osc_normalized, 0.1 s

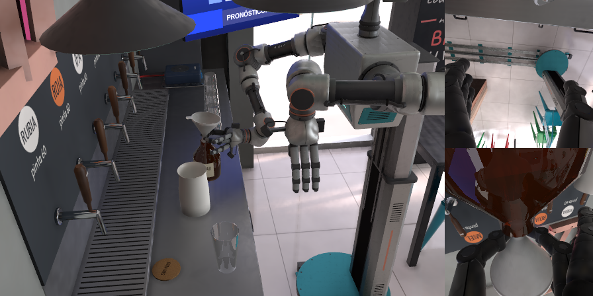R 596 -108 178, 94 27 21, -28 96 0, 13, tips 0 -17 144, 23 85 142, 0 13 146, -23 86 142. L 381 476 410, 0 0 -100, 0 -100 0, 126, tips 0 76 145, 23 -74 147, 0 -74 147, -23 -74 147. Base. Camera 613 1325 1008, -5 -85 -53, -100 8 -4

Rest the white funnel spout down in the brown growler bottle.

[0.000, 0.000, 0.000, 0.000, 0.000, 0.000, 0.78, 0.000, 0.000, 0.000, 0.000, 0.000, 0.000, 0.000, 0.000, 0.000, 0.000, -0.011, 0.003, 0.000, 0.000, 0.000, 0.000, 0.000, 0.000, -1.00, 0.000, 0.000, 0.000, 0.000, 0.000, 0.000, 0.000, 0.000, 0.000, 0.000, 0.000, 0.000, 0.000, 0.000, 0.000]
